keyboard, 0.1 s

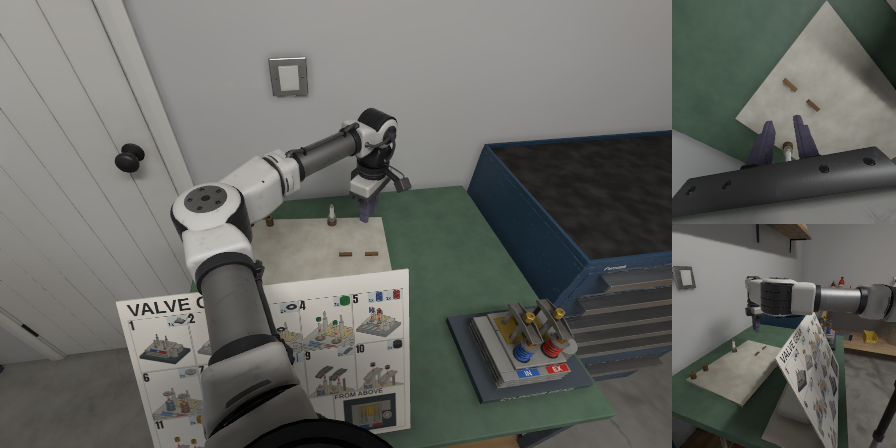R 78 532 580, 0 100 0, -56 0 -83, 27. Base. Camera 656, 0 70 71, 100 0 0

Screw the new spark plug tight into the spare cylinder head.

> a17 f3 w15 q5
